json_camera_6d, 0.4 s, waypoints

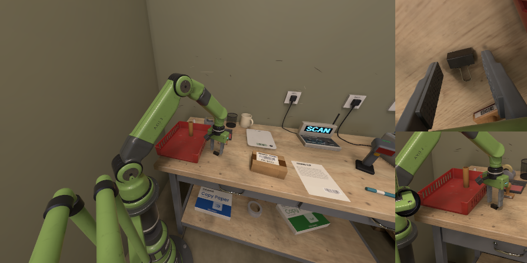R 110 115 768, 0 86 50, -79 -31 53, 50. Camera 511, 0 -86 -51
{"arm": {"position": [0.110, 0.115, 0.768], "rotation": [-0.615, 0.399, -0.680, -0.788, -0.308, 0.533], "gripper": 0.050}}

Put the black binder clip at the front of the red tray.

{"arm": {"position": [0.110, 0.130, 0.775], "rotation": [-0.618, 0.395, -0.680, -0.786, -0.315, 0.532], "gripper": 0.050}}
